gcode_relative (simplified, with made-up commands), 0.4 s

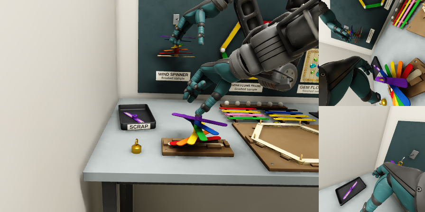R 466 -158 268, 29 26 -92, 67 -74 0, 96, tips 15 -12 123, 21 106 124, 4 106 125, -13 107 122. L 465 78 126, 59 -2 -80, -18 97 -15, 65, tips 15 -9 124, 23 -89 125, 6 -89 125, -10 -40 66. Camera 570 639 300, -3 -95 -31, -100 2 3

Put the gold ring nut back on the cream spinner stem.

T2 G91 G1 X19.8 Y2.1 Z-9.6 A-7.2 B6.3 C11.7 S43.9
T2 M100 (thumb) -0.1 -3.0 0.1
T2 M100 (index) 0.0 6.7 0.0
T2 M100 (middle) 0.0 6.5 0.1
